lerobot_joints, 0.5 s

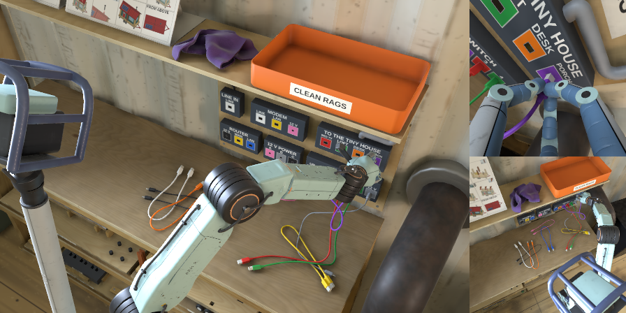R joints 30 30 83 -89 -26 140, 702 -286 294, 89 -4 -46, 18 -88 43, 3, tips 0 -12 147, 2 1 143, -11 10 147. Torso joints 283. Base. Camera -358 -457 1298, 61 37 -70, 52 -86 0
{"j1.pos": 29.8, "j2.pos": 30.5, "j3.pos": 82.5, "j4.pos": -89.1, "j5.pos": -25.5, "j6.pos": 140.1, "grip.pos": 2, "thumb_x.pos": 0.0, "thumb_y.pos": -11.7, "thumb_z.pos": 146.5, "index_x.pos": 2.2, "index_y.pos": 1.4, "index_z.pos": 142.8, "middle_x.pos": -10.5, "middle_y.pos": 10.4, "middle_z.pos": 147.4, "t1.pos": 283.2, "forward.pos": 0.0, "left.pos": 0.0, "turn_left.pos": 0.0}

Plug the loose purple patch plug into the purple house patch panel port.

{"j1.pos": 29.5, "j2.pos": 30.9, "j3.pos": 82.0, "j4.pos": -89.2, "j5.pos": -25.1, "j6.pos": 140.3, "grip.pos": 0, "thumb_x.pos": 0.0, "thumb_y.pos": 4.9, "thumb_z.pos": 137.3, "index_x.pos": -6.8, "index_y.pos": -4.6, "index_z.pos": 136.8, "middle_x.pos": 9.0, "middle_y.pos": -4.3, "middle_z.pos": 133.9, "t1.pos": 283.2, "forward.pos": 0.0, "left.pos": 0.0, "turn_left.pos": 0.0}
